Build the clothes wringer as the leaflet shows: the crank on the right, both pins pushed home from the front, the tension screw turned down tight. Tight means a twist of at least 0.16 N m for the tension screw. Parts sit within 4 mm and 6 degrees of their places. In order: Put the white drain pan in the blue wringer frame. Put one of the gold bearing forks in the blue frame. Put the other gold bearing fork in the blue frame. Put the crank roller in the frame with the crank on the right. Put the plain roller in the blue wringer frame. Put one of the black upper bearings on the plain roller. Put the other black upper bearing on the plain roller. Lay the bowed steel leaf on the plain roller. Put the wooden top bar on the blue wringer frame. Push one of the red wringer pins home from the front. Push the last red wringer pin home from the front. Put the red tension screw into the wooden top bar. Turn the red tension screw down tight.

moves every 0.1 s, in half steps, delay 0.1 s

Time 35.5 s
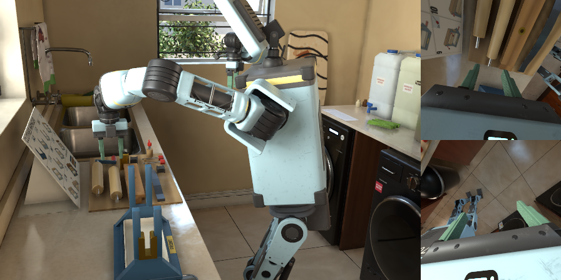C518 R525587714501600500526500597110e582568751 L415626578502600500596498527049e465546526

L489568521501510502500e477560512
L497552502e488538500
L500526500
hold
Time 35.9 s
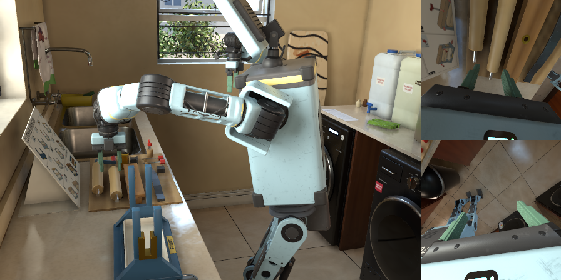C518 R525587714501600500526500597110e582568751 L414637580501600500597499523049e461555527

hold
hold
hold
B501497500
B502493500
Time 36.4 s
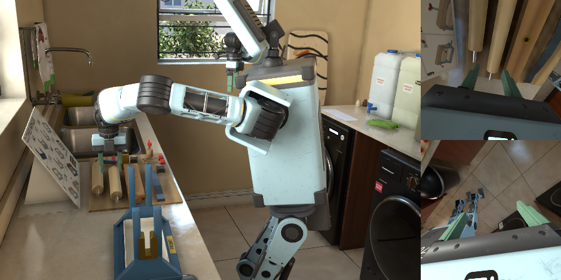C518 R525587714501600500526500597110e582568752 L414637580501600500597499523049e461555527

B503488500
B505483501
B506478501
B507474501
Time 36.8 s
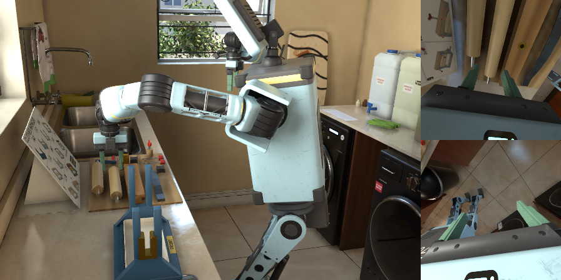C518 R525587721501600500526500597110e582568759 L414637587501600500597499523049e462555534

B508471500
B509468500
B509466501
B509465501
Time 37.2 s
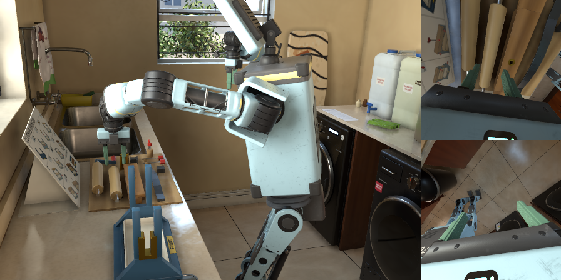C518 R525587735501600500526500597110e581568773 L414637601501600500597499523049e462555548

B510464501
B510463501
B510463501
B510464500
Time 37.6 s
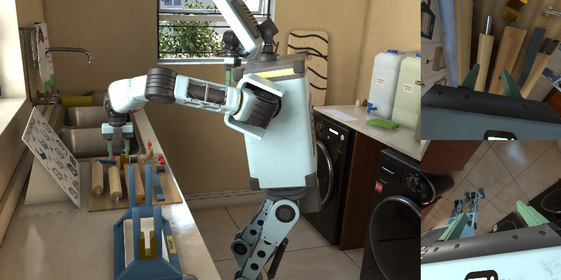C518 R524587752501600500526500597110e581568790 L414637618501600500597499523049e462555565

B510466500
B509468501
B508471501
B507474501
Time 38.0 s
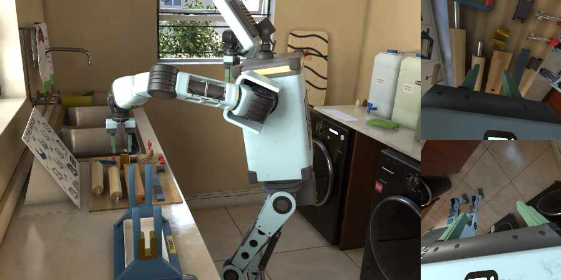C518 R524587767501600500525500597110e580568804 L413637632501600500597499524049e462555579

B506478500
B505482500
B504487500
B502491501
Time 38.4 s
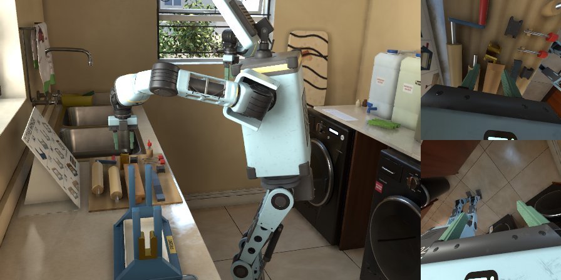C518 R524587775501600500525500597110e580568813 L413637641501600500597499524049e462555588

hold
hold
hold
hold
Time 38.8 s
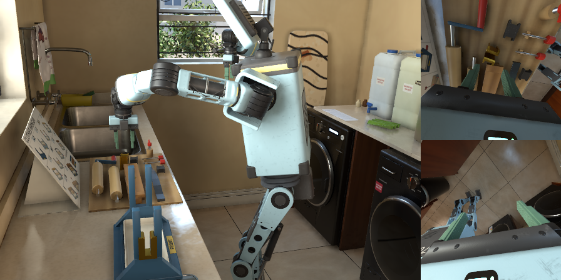C518 R524587775501600500525500597110e580568814 L414637641501600500597499524049e462555588

hold
hold
hold
hold
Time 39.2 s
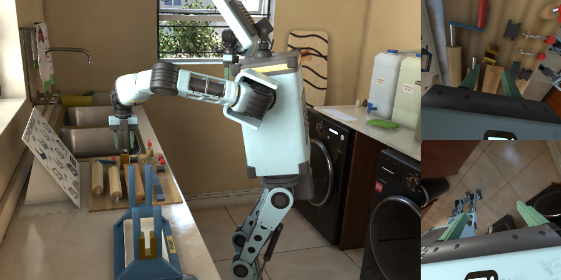C518 R524587776501600500525500597110e580568814 L414637641501600500597499524049e462555588

L500512500
L499522503
L500524504e496520500
L499518503e496520498
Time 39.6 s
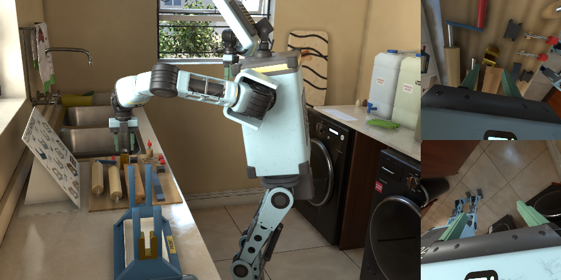C518 R524587776501600500525500597110e580568814 L414640642501600500597499524049e461558589

L500510500
hold
hold
L500500500
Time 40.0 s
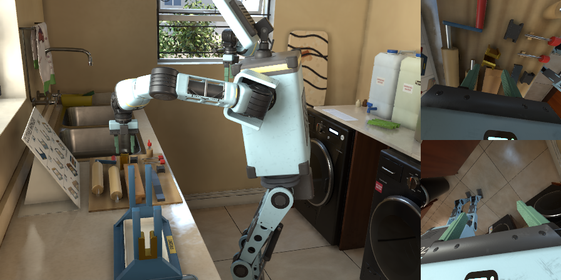C518 R524587776501600500525500597110e580568814 L414642642501600500597499524049e461559589

L500502500500502500500
L497506502500510500500
L494510501500518500500e495518503
L492516502500520500500e496526500
L492520502500518500500e496524500
